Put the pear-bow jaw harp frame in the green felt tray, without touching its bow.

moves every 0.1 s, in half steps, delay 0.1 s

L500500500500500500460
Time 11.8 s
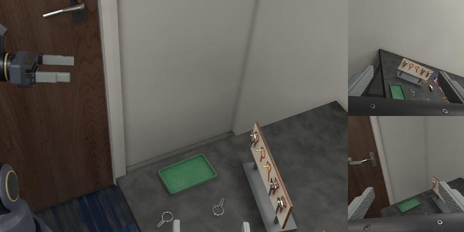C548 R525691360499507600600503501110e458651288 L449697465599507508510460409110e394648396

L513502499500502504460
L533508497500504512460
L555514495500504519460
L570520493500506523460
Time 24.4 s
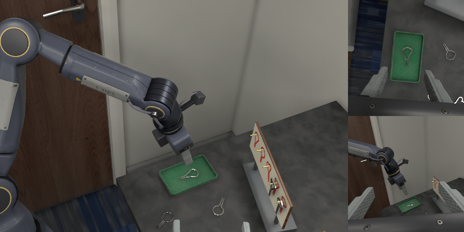C548 R525690360499507600600503501110e457651288 L515744443527595514548500412062e428664449

hold
hold
hold
hold
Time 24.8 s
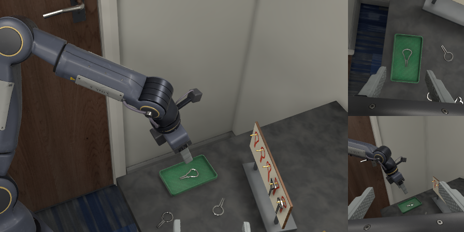C548 R526691360499507600600503501110e458651288 L515743443529595515548500412066e425662447

hold
hold
L499498498
hold
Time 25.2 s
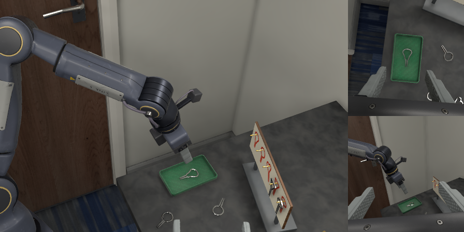C548 R525691360499507600600503501110e457651288 L515743443529595515548500412066e425662447

hold
hold
hold
hold
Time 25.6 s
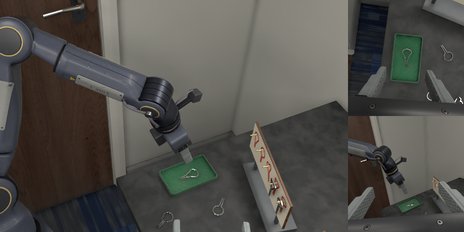C548 R525691360499507600600503501110e457651288 L515743442529595515548500412066e425662447

done
